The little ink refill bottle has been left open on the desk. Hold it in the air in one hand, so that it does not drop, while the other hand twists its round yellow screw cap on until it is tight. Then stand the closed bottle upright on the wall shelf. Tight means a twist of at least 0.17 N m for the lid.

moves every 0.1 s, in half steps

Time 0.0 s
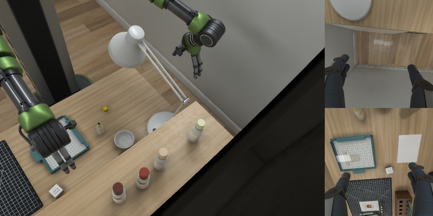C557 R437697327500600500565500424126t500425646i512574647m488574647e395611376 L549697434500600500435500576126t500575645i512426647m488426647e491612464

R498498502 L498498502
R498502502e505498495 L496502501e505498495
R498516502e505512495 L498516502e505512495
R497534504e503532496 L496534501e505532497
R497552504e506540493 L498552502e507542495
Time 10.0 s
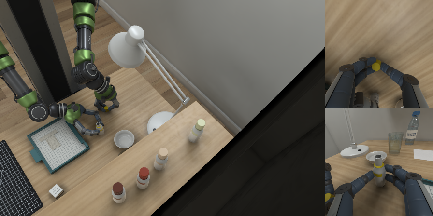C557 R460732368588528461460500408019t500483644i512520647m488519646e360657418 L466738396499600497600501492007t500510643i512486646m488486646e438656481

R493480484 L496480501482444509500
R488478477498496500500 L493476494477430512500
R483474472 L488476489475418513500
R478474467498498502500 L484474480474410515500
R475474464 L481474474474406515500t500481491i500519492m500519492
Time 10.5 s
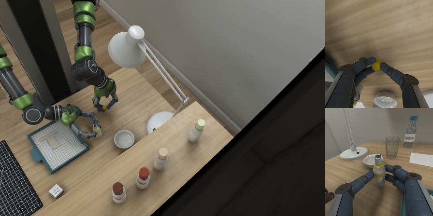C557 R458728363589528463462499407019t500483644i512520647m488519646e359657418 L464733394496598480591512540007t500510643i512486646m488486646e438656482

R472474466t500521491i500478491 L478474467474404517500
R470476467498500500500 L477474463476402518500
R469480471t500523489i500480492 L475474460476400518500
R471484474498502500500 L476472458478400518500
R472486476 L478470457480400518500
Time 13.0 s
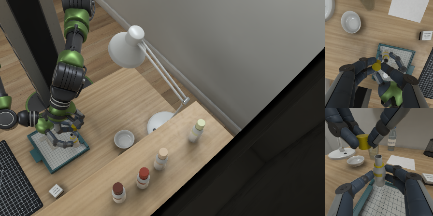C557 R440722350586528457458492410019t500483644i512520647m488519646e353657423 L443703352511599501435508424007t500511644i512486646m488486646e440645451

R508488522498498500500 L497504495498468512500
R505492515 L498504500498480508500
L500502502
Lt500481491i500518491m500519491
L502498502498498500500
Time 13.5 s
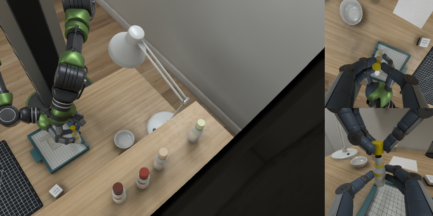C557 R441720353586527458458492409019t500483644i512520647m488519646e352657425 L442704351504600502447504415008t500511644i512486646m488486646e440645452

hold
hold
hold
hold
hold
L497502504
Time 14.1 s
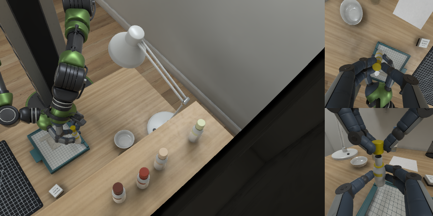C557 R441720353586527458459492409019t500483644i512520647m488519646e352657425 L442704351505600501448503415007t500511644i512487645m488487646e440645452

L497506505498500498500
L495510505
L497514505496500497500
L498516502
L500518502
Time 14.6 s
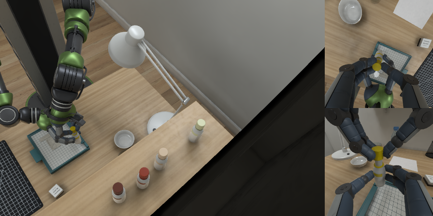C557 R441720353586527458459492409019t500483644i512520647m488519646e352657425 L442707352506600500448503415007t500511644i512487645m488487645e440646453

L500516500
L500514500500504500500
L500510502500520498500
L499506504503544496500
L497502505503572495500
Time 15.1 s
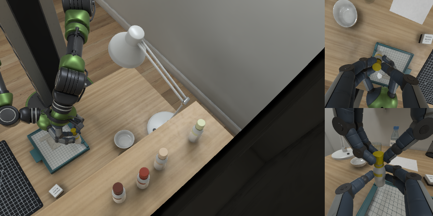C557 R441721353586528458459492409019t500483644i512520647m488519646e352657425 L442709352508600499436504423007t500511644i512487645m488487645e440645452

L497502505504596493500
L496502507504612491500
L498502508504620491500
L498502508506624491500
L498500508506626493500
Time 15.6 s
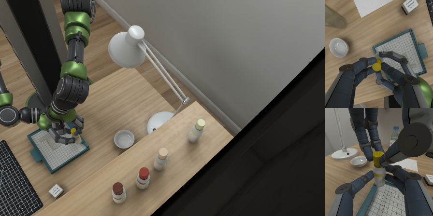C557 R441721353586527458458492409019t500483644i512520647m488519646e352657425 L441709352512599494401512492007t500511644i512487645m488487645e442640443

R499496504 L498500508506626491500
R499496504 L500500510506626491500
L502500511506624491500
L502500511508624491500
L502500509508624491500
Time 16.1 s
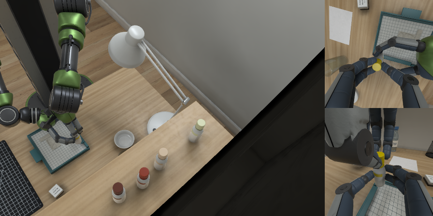C557 R441721353586527458458492409019t500483644i512520647m488519646e352657425 L441709353510599487432517572007t500511644i512487645m488487645e441631433

L503500507506626489500
L505500507506626489500
L505500507506626489500
L505500507506626489500
L505500505504626489500
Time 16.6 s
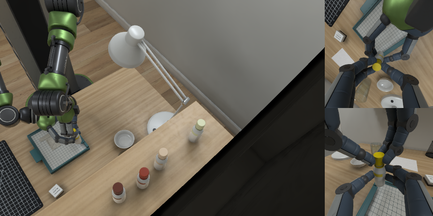C557 R441721353586527458458492409019t500483644i512520647m488519646e352657425 L442709353505599484506516599007t500511644i512487645m488487645e437626428

L505500503504624489500
L505500503504624489500
L504498501504624489500
L504500501504626489500
L504500501504624489500
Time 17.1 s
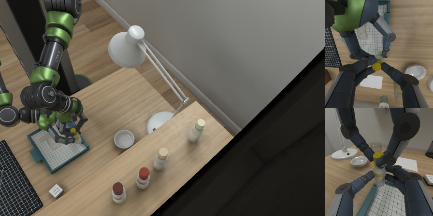C557 R441720353586527458458492409019t500483644i512520647m488519646e352657426 L443709353497599487586510551007t500511644i512487645m488487645e433634435

L502500500504622489500
L502500498502618488500
L502500498502612488500
L502500498502602490500
L500500500502594492500
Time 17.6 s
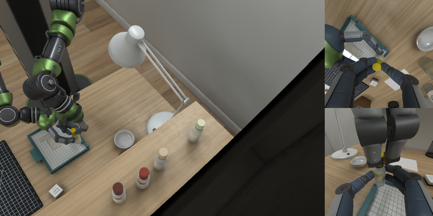C557 R441720353586527458458492409019t500483644i512520647m488519646e352657426 L443709352496600493597503474007t500511644i512487645m488487645e433642446

L500500500502584492500
L500500500501576494500
L500498500501568494500
L500500500501560496500
L498500502501550496500
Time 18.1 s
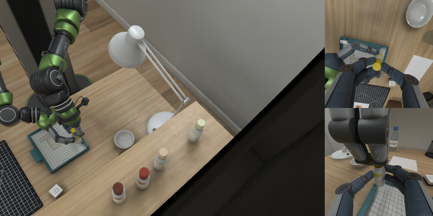C557 R441720353586527457458492410019t500482644i512519646m488518646e352657426 L443709352497600497572500431007t500511644i512485646m488489645e434645452

L498500502500542498500
L500500502500528498500i500521491m500514493
hold
hold
hold
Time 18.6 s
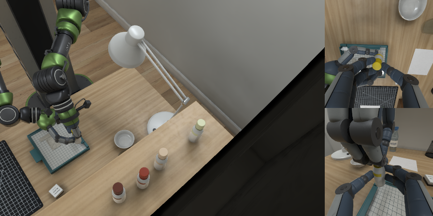C557 R441720353586527457458492410019t500482644i512519646m488518646e352657426 L443709352498600498561499421007t500511644i512485646m488490644e435646453

hold
hold
hold
Ri500481493m500482494 L499498504500514500500i500522490
L500498502500526498500
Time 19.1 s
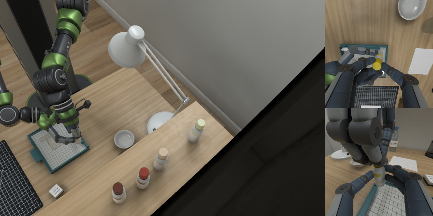C557 R441720353586527457458491410019t500482644i512519646m488519646e352657426 L443709352498600498558499419007t500511644i512485646m488491644e435646453

L500498502500534498500
L500500502500534498500
L500500502500524498500t500481491i500523489m500511494
hold
Lm500508496
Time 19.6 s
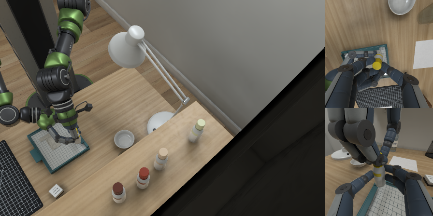C557 R441720353586527458458491410019t500482644i512519646m488519646e352657426 L443709351499600499543499410006t500511644i512484646m488493643e436647454

hold
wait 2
Li500524488m500507497
hold
hold
Lt500490496i500513495m500503499
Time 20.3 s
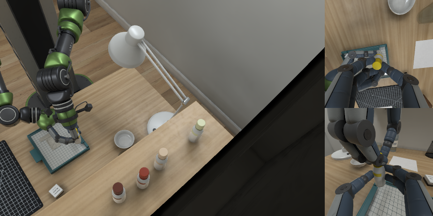C557 R441720353586528458458491410019t500482644i512519646m488519646e352657426 L443709351499600499543499410006t500511644i512484646m488493643e436647455

Lt500499500i500500501m500500499
Lt500502500i500499500m500499500
Lt500503500i500498500m500498500
Lt500503499i500498499m500496500
Lt500503500i500497500m500496500
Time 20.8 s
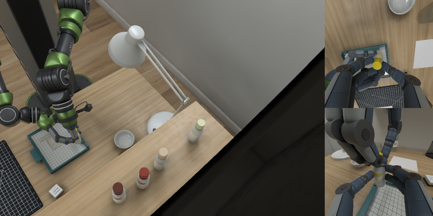C557 R441720353586527458459491409019t500483644i512519646m488519646e352657426 L443709351499600499543499410013t500515644i512480646m488490643e436647455

Lm500496500
Li500499500m500496500
L501498504496482499500i500502500
L501496506489448496500
L500496508487418495500
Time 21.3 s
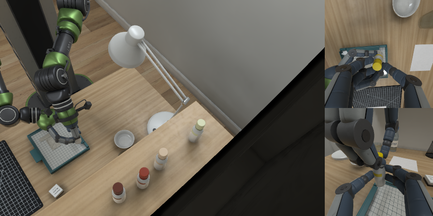C557 R441720353586527458459491409019t500483644i512519646m488519646e352657426 L443710352500600497552498414016t500517644i512480646m488486643e435647455

L501496506488400498500
L502494502492412500500
L502496500496442501500m500501501
hold
hold
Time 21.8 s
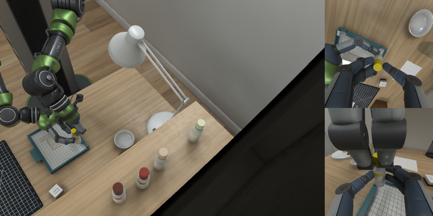C557 R441720353586527458459492409019t500483644i512520647m488519647e352657425 L443709352503600492587493452017t500517644i512481646m488485644e432645451

Lm500503499
hold
Lm500503499
Lm500503499
Lm500504499
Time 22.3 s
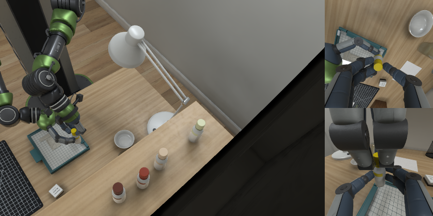C557 R441720353586527458459492409019t500483644i512520647m488519647e352657425 L443709352503600492588494452016t500517645i512481646m488486644e432645451

hold
hold
Lm500503499
L501498504m500503498
hold
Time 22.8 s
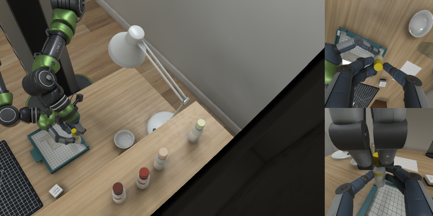C557 R441720353586527458459492409019t500483644i512520647m488519647e352657425 L443709352503600492588494452016t500517645i512481646m488487644e432645451

Lt500500499m500503498
hold
hold
Ri500479492m500480492
L502496502m500503499
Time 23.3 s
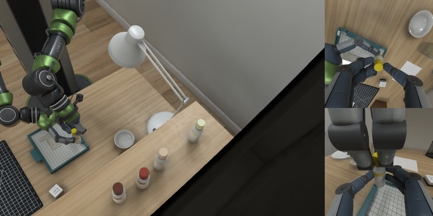C557 R441720353586527458459492409019t500483644i512520647m488519647e352657425 L443709352503600492588494452016t500517644i512481646m488487643e432645451

Lt500499500
Lt500509501i500494500m500493501
L504498501t500511501m500490502
Lt500509501i500494500m500488503
Lt500503501
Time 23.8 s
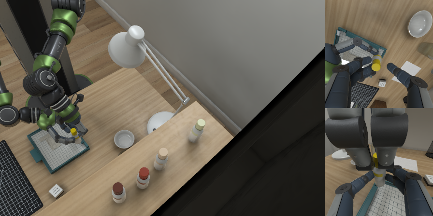C557 R441720353586527458459492409019t500483644i512520647m488519647e352657426 L444709352503600492588494452034t500527645i512475646m488476646e432645451

hold
hold
hold
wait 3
L499498504t500495500i500504500m500505500
L497498504
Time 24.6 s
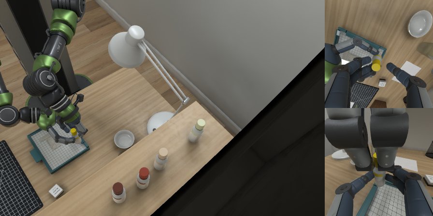C557 R441720353586527458459492409019t500483644i512520647m488519647e352657425 L444709352503600492588494452032t500524646i512476646m488476646e432645451

Lt500495500i500504500
L497498504t500495500i500504500m500505500
Lt500495500i500504500m500505500
Lt500495500i500504500
Lt500495500i500504500m500505500
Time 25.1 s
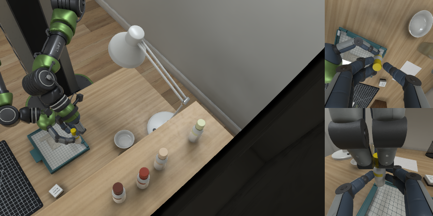C557 R441720353586527458459492409019t500483644i512520647m488519647e352657425 L443709352503600492588494452018t500517646i512482646m488483646e432645451

Lt500495500i500504500m500505500
Lt500495500i500504500m500505500
Lt500499500i500504501m500499500
Li500504501m500499500
Lt500498499i500501500m500502499
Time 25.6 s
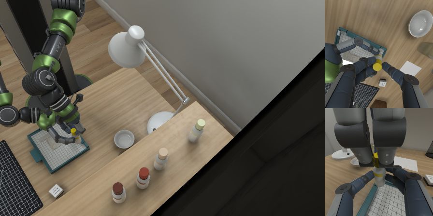C557 R441720353586527458459492409019t500483644i512520647m488519647e352657425 L443709352503600492588494452013t500514646i512486647m488483647e432645451

Lt500489496i500506497m500510497
Lt500482491i500512494m500515494
Lt500482491i500513494m500516494
L502498502500502500500
L500498502500512498500t500483492i500513494
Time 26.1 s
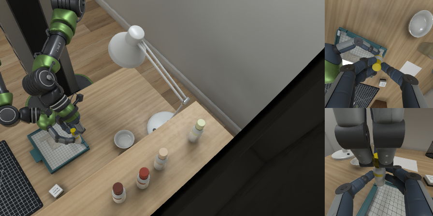C557 R441720353586527458459492409019t500483644i512520647m488519647e352657425 L443709352503600493588494452008t500511644i512487646m488485647e432645451

L500498502500526498500m500517493
L500498502500534498500i500514494
L502498502500536498500t500481491i500515494m500518493
L500498502500534498500t500479489i500517492m500520491
L500498502500530498500t500478488m500521491
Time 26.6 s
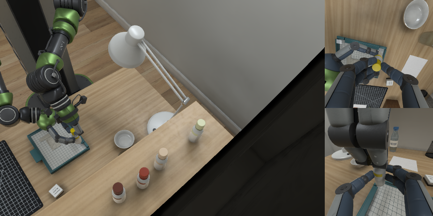C557 R441720353586527458458492409019t500483644i512520647m488519646e352657426 L443709352503600493574493433008t500511644i512488646m488485646e433646454

L500498502498520498500i500517492
R500498502500498500500
hold
hold
hold
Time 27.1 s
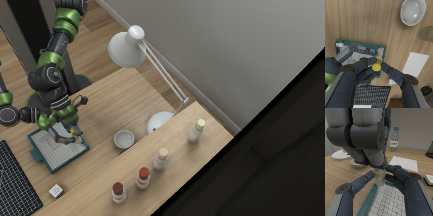C557 R441720353587527458459492409019t500483644i512520647m488519646e352657425 L443709352503600492570492429007t500511644i512487646m488486646e434647455

hold
hold
L500498502500516498500
L500498502500532498500
L500498500501542496500
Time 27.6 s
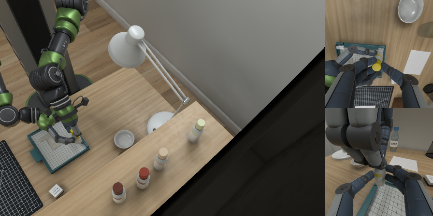C557 R441720353587527458459492409019t500483644i512520647m488519646e352657425 L443709352503600492563492422007t500511644i512487646m488486646e434647456

L500498500501544496500
L500498502501540496500
L500498502500534498500t500479489i500519491
L500498502500524500500
Ri500480492m500482493
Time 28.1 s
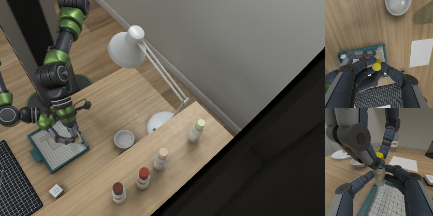C557 R441720353586527458458492409019t500482644i512519646m488518646e352657425 L443709352503600492542492410007t500511644i512486646m488487646e435649458

L502498502500506500500
hold
hold
L500498502
hold
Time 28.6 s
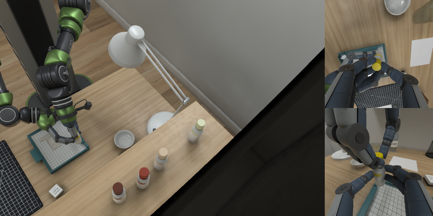C557 R441720353586527458458492409019t500482645i512519646m488518646e352657425 L443709352502600492542492409007t500511644i512486646m488487646e435649458

hold
L500498502500512498500
L500498502500524498500
L500498502500532498500
L500498502500534498500
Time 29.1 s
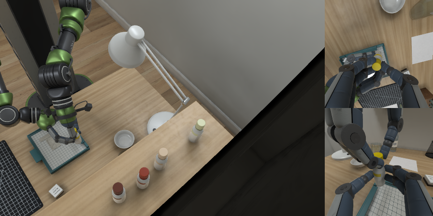C557 R441720353586527458458492409019t500482645i512519646m488518646e352657425 L443709352502600493531492405007t500511644i512485646m488488646e436649459

L500498502500532498500i500521490m500517492
L500498500498528498500
L500498500498518498500
Li500524489m500514493
hold
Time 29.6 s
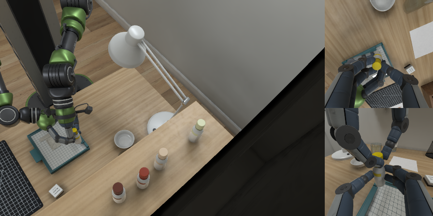C557 R441720353586527458459492409019t500482645i512519646m488518646e352657425 L442709351503600492517492402007t500511644i512484646m488490645e436649459

L502498502500502500500
hold
hold
hold
Rt500525487i500481493m500483494 Lt500489495i500513495m500507497
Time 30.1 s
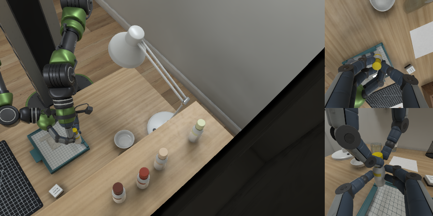C557 R441720353586527458459492409019t500482645i512519646m488518646e352657425 L443709351503600493516492402007t500511644i512484646m488490645e437649459

Lt500499500i500501500m500501500
Lt500502500i500499500m500498500
Lt500503500i500498500m500497500
Lt500503500i500498500m500495500
Lt500509500i500493500m500489501
